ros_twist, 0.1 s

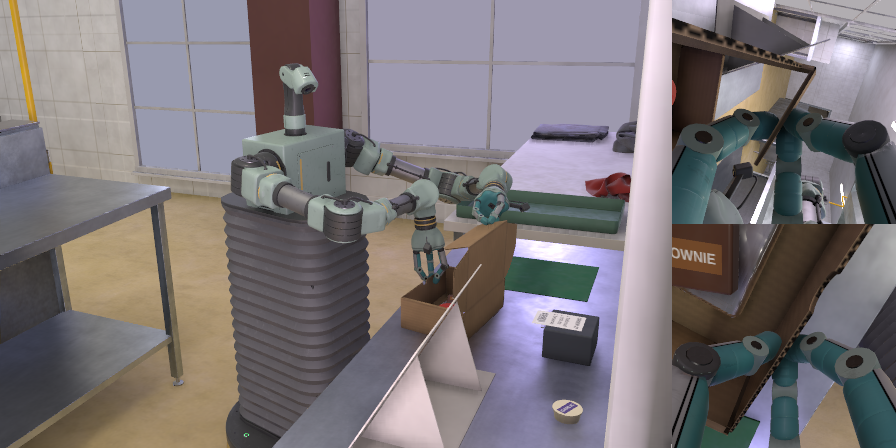R 488 31 72, 13 1 -99, -99 -6 -13, 0, tips 0 -10 146, 5 3 146, -5 4 146. L 624 91 246, 39 -89 -23, 66 9 75, 1, tips 0 8 146, 6 -8 146, -6 1 145. Base. Camera 1458 -1512 846, -61 72 -32, 77 64 -3

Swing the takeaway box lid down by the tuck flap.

right_twist: {linear: {x: 0.002, y: 0.025, z: -0.004}, angular: {x: -0.04, y: -0.01, z: -0.12}}
right_gripper: {position: 0.032}
right_thumb: {thumb_x: 0.000, thumb_y: 0.000, thumb_z: 0.000}
right_index: {index_x: 0.000, index_y: 0.000, index_z: 0.000}
right_middle: {middle_x: 0.000, middle_y: 0.000, middle_z: 0.000}
left_twist: {linear: {x: 0.006, y: 0.005, z: 0.000}, angular: {x: 0.00, y: 0.00, z: -0.11}}
left_gripper: {position: 0.009}
left_thumb: {thumb_x: 0.000, thumb_y: 0.000, thumb_z: 0.000}
left_index: {index_x: 0.000, index_y: 0.000, index_z: 0.000}
left_middle: {middle_x: 0.000, middle_y: 0.000, middle_z: 0.000}
cmd_vel: {linear: {x: 0.000, y: 0.000}, angular: {z: 0.00}}
